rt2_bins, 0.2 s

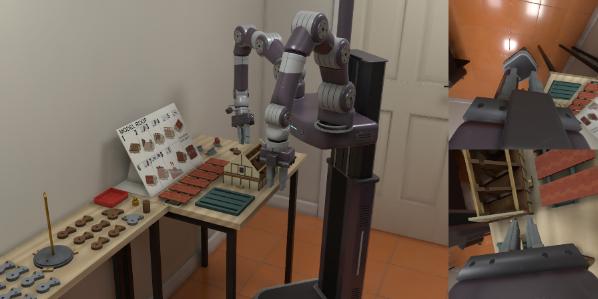R 173 -393 112, 9 53 -85, 66 -67 -34, 18. L 331 345 259, -3 -2 -100, 68 -73 -1, 28. Base. Camera 916 1660 948, -28 -88 -37, -95 30 0

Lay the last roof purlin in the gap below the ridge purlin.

0 96 114 119 110 112 130 207 128 128 128 128 128 128 178 128 128 128
